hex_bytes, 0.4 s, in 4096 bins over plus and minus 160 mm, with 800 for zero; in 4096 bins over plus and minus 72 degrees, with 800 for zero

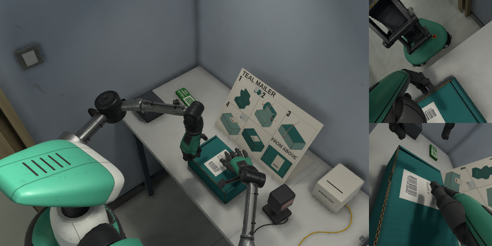R 150 1109 700, 4 99 14, -22 -13 97, 23, tips 56 104 74, 27 141 100, 3 142 113, -17 145 97, -40 123 85. L 5 1016 774, 45 83 34, 65 -56 52, 70, tips 15 -4 125, 24 -89 126, 7 -89 125, -10 -40 66, -21 -39 59. Base. Camera 2030, -3 75 66, 100 5 0

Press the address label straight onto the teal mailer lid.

ACB8EF8427FB794B79B4780080080080080080080D8577A9800800800800800800BC78536AA7197EF80A457800800800800800800800800800800800800800800800800800800
